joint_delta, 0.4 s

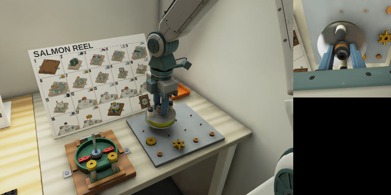R joints 30 35 30 113 -26 40 -75, 520 -56 868, -1 0 -100, -100 -1 1, 32. Torso joints 499. Base. Camera 53 256 1268, 74 -41 -53, -49 -87 -1

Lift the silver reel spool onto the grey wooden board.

R493515488501487483507490 B500500500
